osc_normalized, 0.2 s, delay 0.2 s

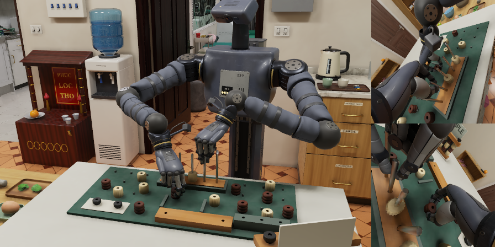R 609 -29 37, 0 0 -100, 63 78 0, 26, tips 15 25 124, 24 66 125, 7 66 125, -10 40 59, -21 41 53. L 509 28 109, 7 -4 -100, -87 48 -8, 0, tips 15 -35 125, 16 -54 126, 6 -45 63, -10 -43 55, -22 -42 51. Base. Camera 1493 432 630, -85 -40 -35, -43 90 -2

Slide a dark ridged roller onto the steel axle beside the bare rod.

[0.000, 0.000, 0.000, 0.000, 0.000, 0.000, 0.78, 0.002, 0.006, 0.000, 0.000, 0.000, 0.000, 0.000, 0.000, 0.000, 0.000, 0.005, -0.006, 0.000, 0.000, 0.000, -0.001, -0.001, 0.019, 0.000, 0.000, 0.000, 0.83, -0.004, 0.031, 0.000, -0.006, -0.039, 0.000, 0.000, 0.004, 0.012, -0.002, 0.002, 0.011, -0.002, 0.004, 0.009, 0.000, 0.000, 0.000]
